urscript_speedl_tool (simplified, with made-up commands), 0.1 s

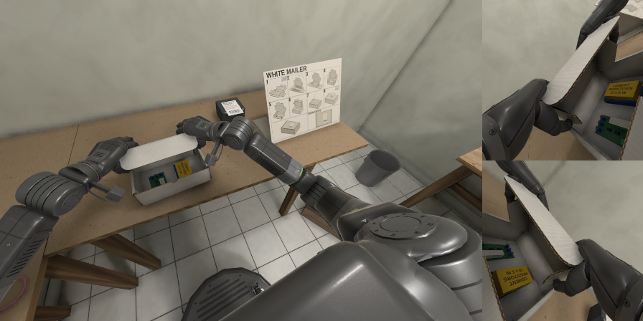R -166 428 441, -41 85 32, -80 -51 32, 43, tips 14 20 124, 20 79 125, 4 78 125, -13 79 122, -27 80 109. L -328 429 355, -3 85 52, -19 51 -84, 46, tips 14 -19 124, 20 -80 126, 4 -79 125, -13 -79 122, -27 -80 109. Base. Head -27 46. Camera 1340, 3 77 64, 100 -3 0

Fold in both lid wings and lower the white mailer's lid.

right: speedl(in_tool([0.001, -0.039, 0.009, 0.21, 0.53, -0.40]), a=5)
right: rq_move(197)
right: set_thumb([0.000, 0.000, 0.000])
right: set_index([-0.003, -0.025, -0.003])
right: set_middle([0.000, -0.016, 0.005])
right: set_ring([0.000, 0.000, 0.000])
right: set_little([0.000, -0.012, 0.000])
left: speedl(in_tool([0.002, 0.050, 0.003, -0.22, 0.51, 0.43]), a=5)
left: rq_move(178)
left: set_thumb([0.000, 0.000, 0.000])
left: set_index([-0.003, 0.028, 0.001])
left: set_middle([0.000, 0.025, -0.001])
left: set_ring([0.000, 0.021, 0.000])
left: set_little([0.000, 0.018, 0.000])
set_base([0.000, 0.000, 0.00])
set_head([0.00, 0.00])
